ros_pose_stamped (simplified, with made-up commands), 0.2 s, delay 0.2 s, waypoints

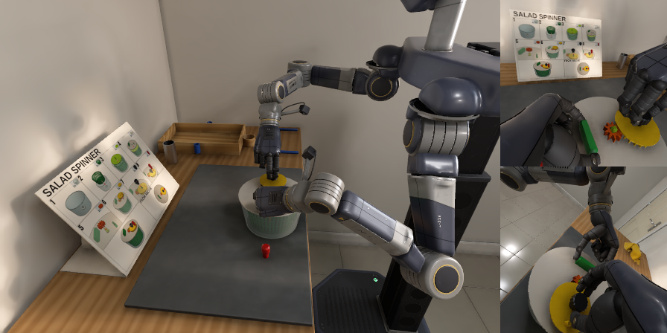R 438 79 167, 0 0 -100, 1 100 0, 30, tips 16 24 124, 24 69 125, 7 69 125, -10 40 65, -22 39 59. L 436 188 139, 1 -68 -73, -100 -1 0, 33, tips 16 -14 124, 15 -79 125, 6 -45 63, -10 -42 56, -22 -41 51. Base. Camera 408 833 637, 11 -85 -51, -99 -12 -2
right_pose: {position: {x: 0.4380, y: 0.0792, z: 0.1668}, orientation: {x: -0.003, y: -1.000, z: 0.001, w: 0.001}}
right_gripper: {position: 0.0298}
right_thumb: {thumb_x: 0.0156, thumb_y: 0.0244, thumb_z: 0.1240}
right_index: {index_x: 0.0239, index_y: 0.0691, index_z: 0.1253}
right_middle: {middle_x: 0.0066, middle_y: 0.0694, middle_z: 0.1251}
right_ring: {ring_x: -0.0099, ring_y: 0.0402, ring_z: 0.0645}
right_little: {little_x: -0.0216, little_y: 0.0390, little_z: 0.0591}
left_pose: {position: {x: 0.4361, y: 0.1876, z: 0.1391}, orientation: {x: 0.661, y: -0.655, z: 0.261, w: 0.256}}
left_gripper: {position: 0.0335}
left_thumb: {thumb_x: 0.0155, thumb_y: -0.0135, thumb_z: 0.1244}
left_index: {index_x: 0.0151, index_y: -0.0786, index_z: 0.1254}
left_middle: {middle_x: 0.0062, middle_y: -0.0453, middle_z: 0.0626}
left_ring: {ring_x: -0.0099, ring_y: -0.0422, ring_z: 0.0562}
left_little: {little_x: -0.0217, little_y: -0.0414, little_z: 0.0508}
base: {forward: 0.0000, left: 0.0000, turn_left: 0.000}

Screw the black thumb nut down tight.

right_pose: {position: {x: 0.4373, y: 0.0793, z: 0.1661}, orientation: {x: 0.395, y: -0.919, z: 0.002, w: -0.002}}
right_thumb: {thumb_x: 0.0155, thumb_y: 0.0246, thumb_z: 0.1240}
right_index: {index_x: 0.0243, index_y: 0.0690, index_z: 0.1253}
right_middle: {middle_x: 0.0057, middle_y: 0.0688, middle_z: 0.1251}
right_ring: {ring_x: -0.0099, ring_y: 0.0402, ring_z: 0.0653}
right_little: {little_x: -0.0214, little_y: 0.0390, little_z: 0.0594}
left_pose: {position: {x: 0.4361, y: 0.1878, z: 0.1386}, orientation: {x: 0.658, y: -0.657, z: 0.258, w: 0.261}}
left_gripper: {position: 0.0188}
left_thumb: {thumb_x: 0.0163, thumb_y: -0.0346, thumb_z: 0.1203}
left_index: {index_x: 0.0171, index_y: -0.0584, index_z: 0.1219}
left_middle: {middle_x: 0.0062, middle_y: -0.0445, middle_z: 0.0631}
left_ring: {ring_x: -0.0095, ring_y: -0.0410, ring_z: 0.0574}
left_little: {little_x: -0.0210, little_y: -0.0406, little_z: 0.0515}
base: {forward: 0.0001, left: -0.0008, turn_left: -0.001}
